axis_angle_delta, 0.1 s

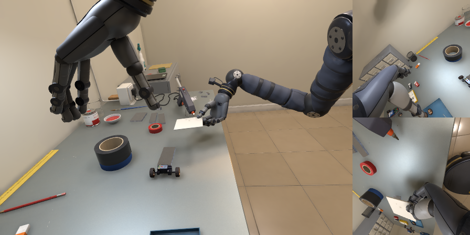R 454 -360 88, 72 70 0, 0 0 -100, 0, tips 16 41 124, 20 55 126, 5 53 125, -12 48 120, -27 50 109. L 573 34 315, 0 0 -100, -100 0 0, 96, tips 15 12 123, 21 -106 124, 4 -106 125, -13 -107 122, -28 -104 102. Camera 444 285 410, 14 -89 -43, -99 -9 -12

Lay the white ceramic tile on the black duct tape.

right position: 5.1 1.8 0.6; rotation: -0.01 0.01 -1.00 3.2; thumb: 0.3 3.0 -1.7; index: 0.0 -2.1 -1.0; middle: 0.0 -1.1 -0.6; ring: 0.0 -0.1 0.0; little: -0.1 0.1 0.0
left position: 0.0 0.0 0.0
